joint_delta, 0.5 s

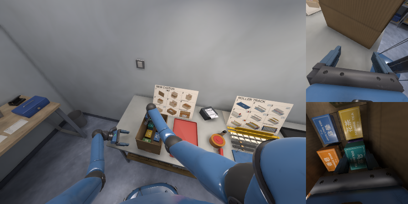R joints -14 33 57 0 -90 40, 607 -84 73, -1 0 -100, 44 90 0, 48. L joints 14 16 65 56 -98 74, 507 131 75, -3 -85 -53, -100 3 0, 94. Torso joints 774. Base. Camera 109 -13 882, 69 -12 -72, -17 -99 0

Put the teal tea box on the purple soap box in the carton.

R499500483498520501511 L500501499500500500500 B500500500
